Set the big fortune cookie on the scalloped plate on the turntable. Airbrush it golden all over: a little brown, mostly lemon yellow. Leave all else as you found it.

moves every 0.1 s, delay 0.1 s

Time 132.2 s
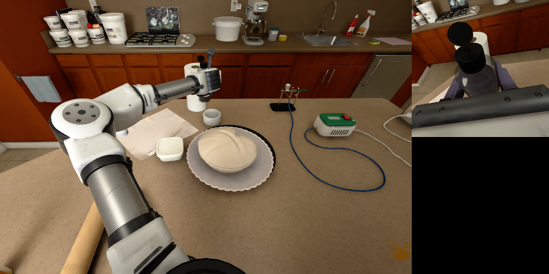C542 R504580438498534594600500502052e445552315 E500542

R532499499500511500500
R511499500
hold
hold
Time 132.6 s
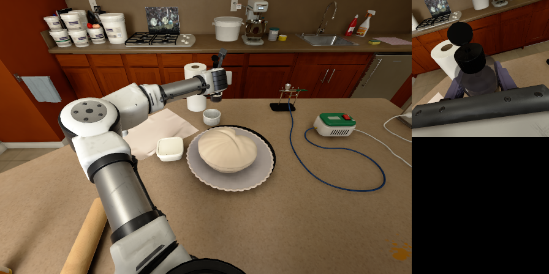C542 R513580438508534594600500492052e446552316 E500542

hold
hold
hold
B500497500
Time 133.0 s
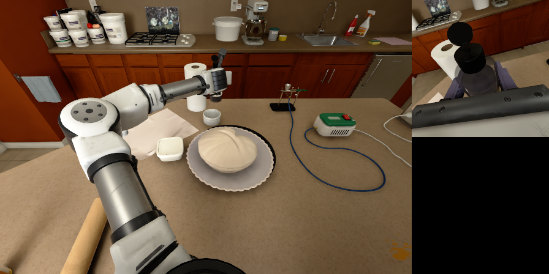C542 R513580438507534594600500492052e446552316 E500542

B499493501
B499489501
B499486501
B500483501
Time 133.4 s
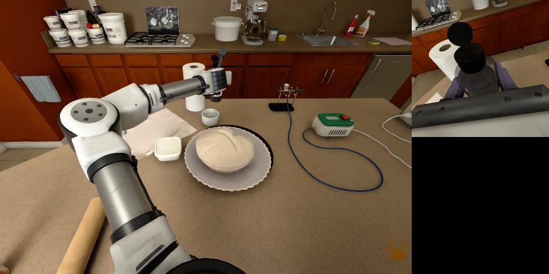C542 R513580438508534594600500492052e446552316 E500542

B500480502
B499477503
R501499499 B499474503
B499472503
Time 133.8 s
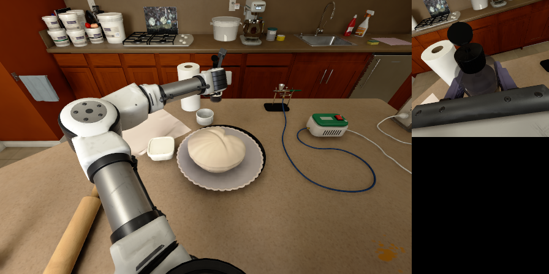C542 R513580438507534594600500492052e445552316 E500542

B499469503
B499466503
B499464503
B499462504
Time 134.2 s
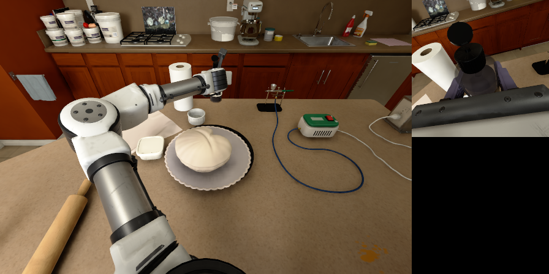C542 R513580438507534594600500492052e446552316 E500542

B499460504
B498458504
B498457504
B499456505
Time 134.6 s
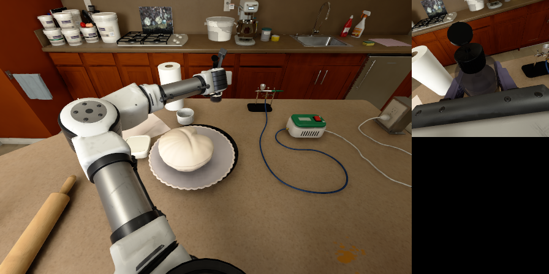C542 R513580438507534594600500492052e446552316 E500542

B499455505
B499455504
B498454504
B498454505
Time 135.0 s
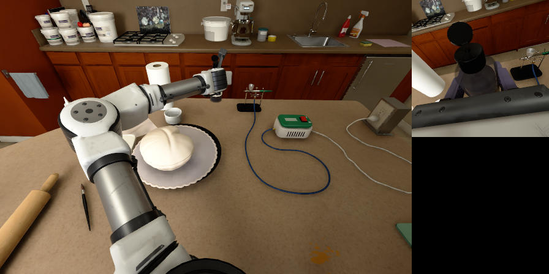C542 R513580438507534594600500492052e446552316 E500542

B498454505
B499455504
B499456504
B499457504
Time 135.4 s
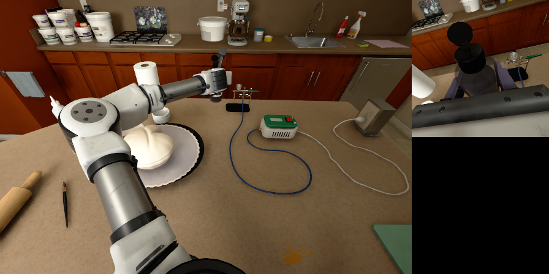C542 R513580438507534594600500492052e444552316 E500542

B499458504
B499460504
B498462504
B498463504
